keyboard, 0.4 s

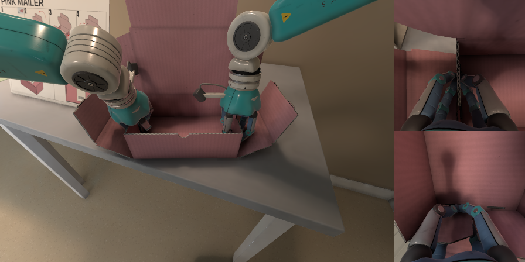R 92 280 277, -1 99 -15, 71 11 69, 2, tips 0 -7 122, 7 0 123, 0 8 123, -8 0 122. L -144 278 324, 0 90 43, 71 -30 63, 1, tips 0 7 123, 8 0 122, 0 -8 122, -7 0 123. Base. Head 2 44. Camera 1100, 0 69 73, 100 0 0

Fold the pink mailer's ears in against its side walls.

R> f3 w1 x2 middle 0 0 1 L> f2 s1 x1
